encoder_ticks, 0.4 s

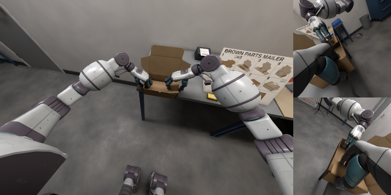R joints 67 37 -43 104 83 -77 -44, 648 -68 855, 0 8 -100, 1 100 8, 50, tips 21 17 154, 30 84 152, 6 90 153. L joints 60 42 -38 99 91 -74 -58, 647 137 806, 1 -17 -99, 1 99 -16, 3, tips 23 -48 151, 30 -72 154, 5 -72 152. Torso joints 440. Base. Camera 198 15 1381, 53 13 -84, 23 -97 0
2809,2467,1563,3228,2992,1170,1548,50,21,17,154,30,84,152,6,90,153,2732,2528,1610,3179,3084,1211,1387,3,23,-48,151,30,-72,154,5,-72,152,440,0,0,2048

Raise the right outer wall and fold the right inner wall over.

2736,2471,1642,3189,3127,1227,1407,37,22,31,152,30,87,154,6,91,154,2728,2529,1609,3179,3084,1212,1385,0,28,-64,145,30,-58,149,6,-62,148,439,0,0,2048
